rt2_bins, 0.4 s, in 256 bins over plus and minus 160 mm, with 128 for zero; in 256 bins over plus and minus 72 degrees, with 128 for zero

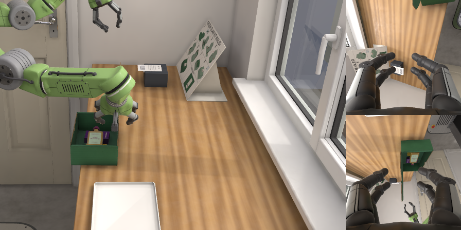R 564 -214 253, -2 67 -74, -100 -1 2, 64, tips 18 -40 146, 18 40 146, -18 40 146, -18 -40 146. L 527 349 364, 40 -1 -91, -91 -1 -40, 35, tips 18 25 146, 18 -25 147, -18 -26 146, -18 26 147. Base. Camera 598 -1522 954, 10 88 -47, 100 -7 7

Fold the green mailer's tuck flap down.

0 130 135 117 128 126 128 168 128 133 128 128 123 128 128 123 128 128 133 128 138 79 111 86 137 118 185 128 128 128 128 128 128 128 128 128 128 128 128 128 128 128
